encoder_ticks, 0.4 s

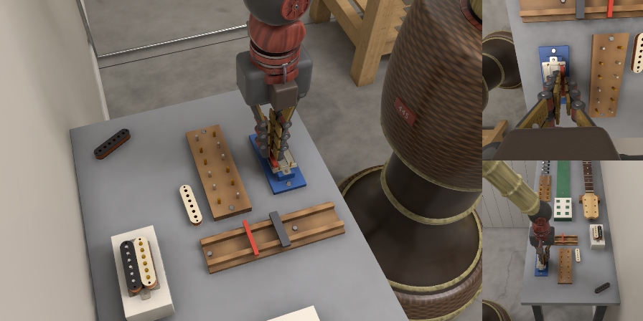R joints -5 14 32 103 2 31 -82, 522 47 50, 0 2 -100, 100 -9 -1, 5. Torso joints 246. Camera 751 464 644, -24 -55 -80, -92 40 0
1995,2203,2411,3225,2076,2401,1114,5,246

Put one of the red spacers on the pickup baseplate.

1996,2206,2413,3223,2076,2397,1112,0,247
